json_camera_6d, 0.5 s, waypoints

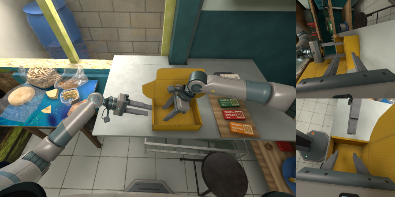R 92 78 730, -39 55 74, 0 -80 59, 60. L -3 62 720, 93 21 31, -37 58 73, 50. Base. Head 2 53. Camera 703, 0 -60 -80
{"right": {"position": [0.092, 0.078, 0.730], "rotation": [-0.923, -0.229, -0.310, 0.000, -0.805, 0.593], "gripper": 0.060}, "left": {"position": [-0.003, 0.062, 0.720], "rotation": [0.029, 0.789, -0.613, -0.370, 0.578, 0.727], "gripper": 0.050}, "base": [0.000, 0.000, 0.000], "head": [0.033, 0.927]}

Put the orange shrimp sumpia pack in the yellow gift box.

{"right": {"position": [0.252, 0.058, 0.670], "rotation": [-0.983, -0.129, -0.128, 0.026, -0.795, 0.605], "gripper": 0.073}, "left": {"position": [-0.043, 0.006, 0.662], "rotation": [0.285, 0.486, -0.827, 0.161, 0.826, 0.541], "gripper": 0.050}, "base": [0.000, 0.000, 0.000], "head": [0.035, 0.924]}
